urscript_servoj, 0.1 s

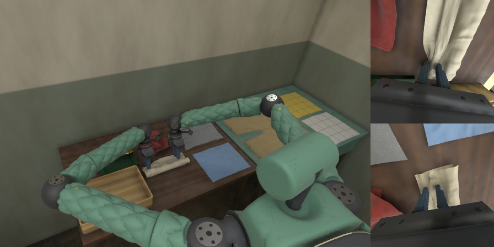R joints 96 15 -110 89 -71 78 -30, 745 91 20, -24 -4 -97, -96 -14 24, 18. L joints 85 52 -94 104 96 -90 -30, 719 268 19, -25 -3 -97, -96 -14 25, 18. Torso joints 585. Camera -224 486 1073, 72 -32 -62, -35 -93 7
servoj([1.6827, 0.2545, -1.9186, 1.5457, -1.2335, 1.3687, -0.5199]) # right
rq_move(213) # right
servoj([1.4750, 0.9034, -1.6421, 1.8205, 1.6841, -1.5664, -0.5163]) # left
rq_move(212) # left
set_torso([0.585])

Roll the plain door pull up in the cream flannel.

servoj([1.6842, 0.2480, -1.9188, 1.5247, -1.2579, 1.3553, -0.5286]) # right
servoj([1.4763, 0.8952, -1.6385, 1.8030, 1.6552, -1.5545, -0.5245]) # left
